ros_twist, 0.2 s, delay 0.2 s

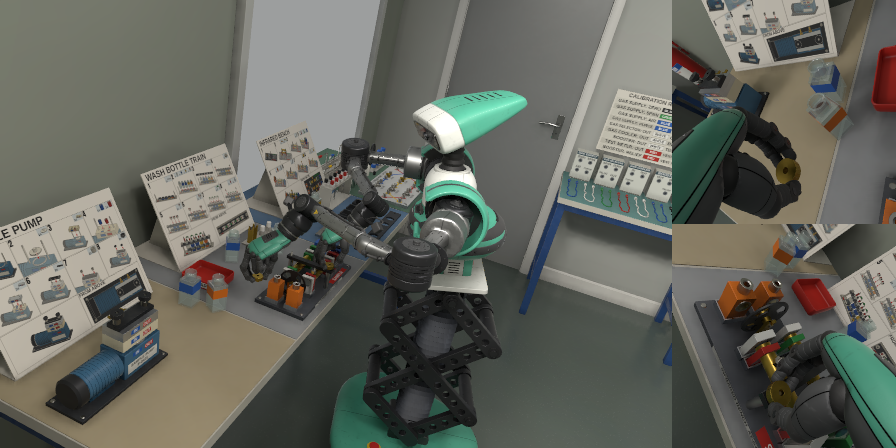R 337 115 93, 0 0 -100, 94 34 0, 17, tips 14 31 123, 24 64 125, 6 63 124, -10 42 56, -22 42 51. L 501 332 137, 0 1 -100, -87 -49 0, 18, tips 14 -29 124, 23 -63 125, 6 -63 125, -11 -43 56, -22 -42 51. Base. Camera 255 1543 882, 5 -91 -42, -98 -14 17

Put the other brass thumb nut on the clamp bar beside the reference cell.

right_twist: {linear: {x: -0.004, y: 0.003, z: 0.000}, angular: {x: 0.00, y: -0.01, z: -1.16}}
right_gripper: {position: 0.004}
right_thumb: {thumb_x: -0.014, thumb_y: -0.089, thumb_z: 0.030}
right_index: {index_x: 0.009, index_y: 0.042, index_z: 0.014}
right_middle: {middle_x: 0.000, middle_y: 0.036, middle_z: 0.015}
right_ring: {ring_x: 0.001, ring_y: -0.007, ring_z: 0.001}
right_little: {little_x: 0.000, little_y: 0.000, little_z: 0.000}
left_twist: {linear: {x: 0.000, y: 0.000, z: 0.000}, angular: {x: 0.00, y: 0.00, z: 0.00}}
left_gripper: {position: 0.003}
left_thumb: {thumb_x: 0.000, thumb_y: 0.000, thumb_z: 0.000}
left_index: {index_x: 0.000, index_y: 0.000, index_z: 0.000}
left_middle: {middle_x: 0.000, middle_y: 0.000, middle_z: 0.000}
left_ring: {ring_x: 0.000, ring_y: 0.000, ring_z: 0.000}
left_little: {little_x: 0.000, little_y: 0.000, little_z: 0.000}
cmd_vel: {linear: {x: 0.000, y: 0.000}, angular: {z: 0.00}}
